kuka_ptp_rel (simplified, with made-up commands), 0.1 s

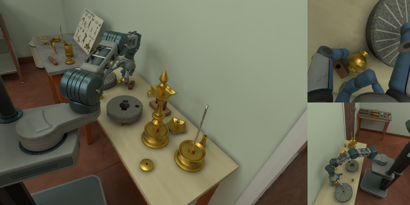R joints -14 -33 65 50 -26 66 -8, 513 470 45, -16 10 -98, 20 98 7, 71, tips 0 -45 158, 121 0 139, 0 45 157, 24 0 99. Torso joints 571. Base. Camera 178 -577 698, 38 70 -61, 90 -41 10

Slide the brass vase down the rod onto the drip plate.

PTP_REL {A1 0.26, A2 -0.34, A3 0.34, A4 0.13, A5 0.45, A6 -0.43, A7 -0.41}
GRIP(71.6)
